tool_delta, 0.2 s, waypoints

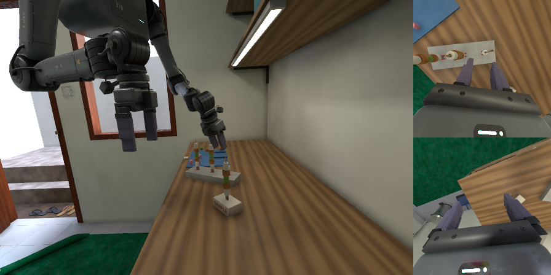R -164 96 447, 0 100 0, 20 0 98, 94. L 45 214 796, 27 93 25, 69 -1 -73, 40. Base. Camera 394, -1 21 98, 100 6 0

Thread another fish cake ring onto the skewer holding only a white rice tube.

R500500500500500500500 L528485462501500500500 B500500500
